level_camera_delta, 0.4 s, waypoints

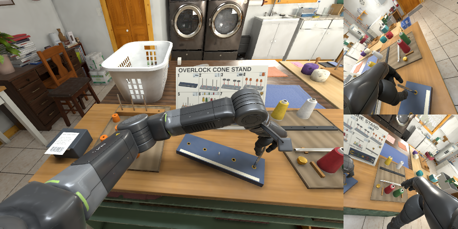R 466 222 167, 0 100 0, 43 0 90, 96, tips 15 -12 123, 21 106 124, 4 106 125, -13 107 122, -28 104 102. L 282 408 299, 4 100 2, -97 4 -26, 11, tips 15 -29 125, 15 -65 125, 7 -43 71, -10 -40 65, -22 -40 59. Base. Head 25 35. Camera 1338, -3 63 77, 100 4 0

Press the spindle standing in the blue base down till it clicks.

R500500501500500500500 L498506493498500503500t500500500i500500500m499499503r500500500l500500500 B500500500
